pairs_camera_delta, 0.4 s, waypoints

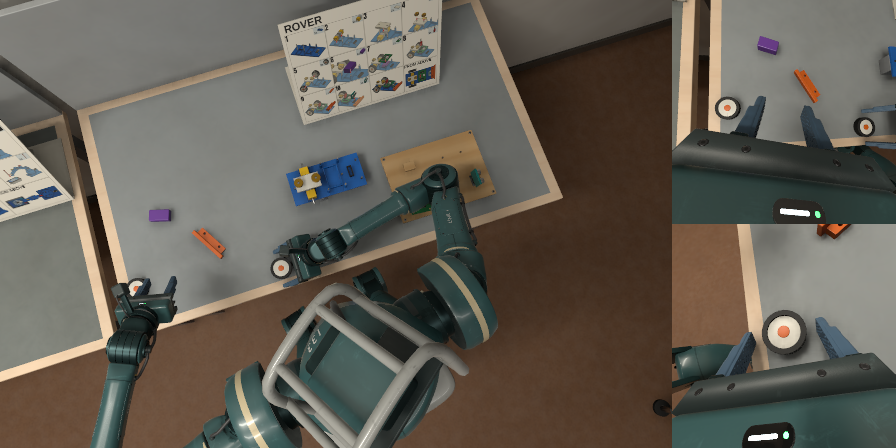R -144 118 1187, -64 34 69, -31 -93 17, 84. L -413 139 1024, -6 -47 88, 100 -9 2, 50. Base. Camera 2008, 0 -17 -99

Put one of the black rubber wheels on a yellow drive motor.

R: position x=+0 y=-1 z=+0 rotation rx=+0.0 ry=+0.0 rz=+0.3 grip=-40 | base forward=+0 left=+0 turn_left=+0.0
